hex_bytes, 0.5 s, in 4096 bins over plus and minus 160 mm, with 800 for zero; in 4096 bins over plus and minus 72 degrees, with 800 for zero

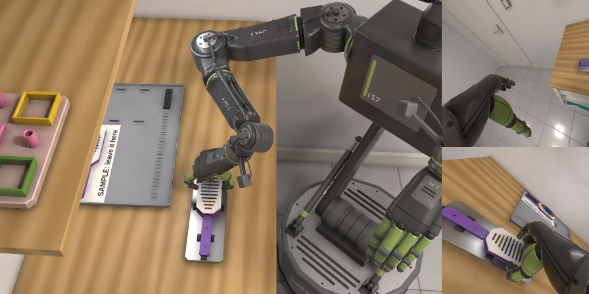R -40 1049 682, 0 100 0, -100 0 7, 37, tips 14 11 115, 15 81 114, 6 45 62, -10 43 56, -22 42 51. L 278 736 393, 0 100 0, 70 0 71, 96, tips 15 12 123, 21 -106 124, 4 -106 125, -13 -107 122, -28 -104 102. Base. Camera 1087, -1 79 61, 100 1 0

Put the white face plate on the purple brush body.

7FA802895800800800C5D800800800800800800800800800800800800800800800800800800800800800000800800800800800800800800800800800800800800800800800800
